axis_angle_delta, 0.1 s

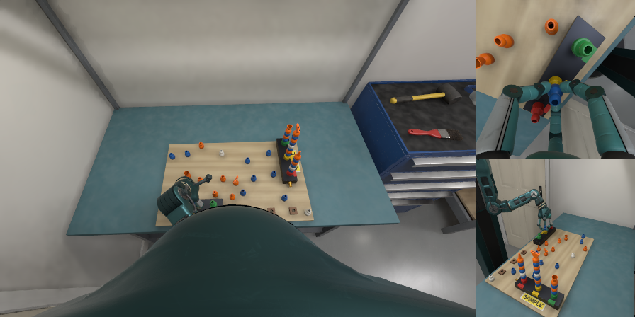R 355 159 87, 1 0 -100, -100 0 -1, 18, tips 0 -17 150, 14 8 150, -15 9 150. Base. Camera 93 -6 840, 51 -3 -86, -5 -100 0

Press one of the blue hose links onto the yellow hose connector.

position: 0.0 0.0 -0.1; rotation: 0.05 1.00 0.00 0.5; gripper: 0.5; thumb: 0.0 -0.1 0.0; index: 0.0 0.0 0.1; middle: 0.0 0.0 0.1
base: 0.0 0.0 0.0
